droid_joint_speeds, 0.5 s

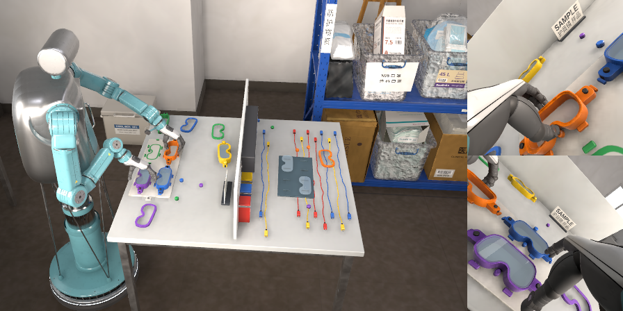R joints -5 13 -42 127 -29 -93 58, 315 -125 68, 0 0 -100, 93 -36 0, 96, tips 15 -11 123, 21 103 125, 4 106 125. L joints 48 30 -73 87 26 -51 43, 509 108 34, 0 1 -100, -93 38 0, 41, tips 15 -18 124, 21 -74 125, 4 -75 125. Torso joints 388. Base. Camera 195 -1877 1483, 24 76 -60, 95 -30 1

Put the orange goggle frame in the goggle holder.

[0.11, 0.04, 0.05, -0.07, 0.19, 0.10, -0.14, 0.15, 0.000, 0.030, 0.003, 0.000, -0.022, 0.002, 0.000, -0.020, 0.001, 0.00, 0.00, 0.00, 0.00, 0.00, 0.00, 0.00, 0.72, -0.001, 0.018, 0.002, 0.000, -0.010, 0.002, 0.000, -0.006, 0.002, 0.000, 0.000, 0.000, 0.000]
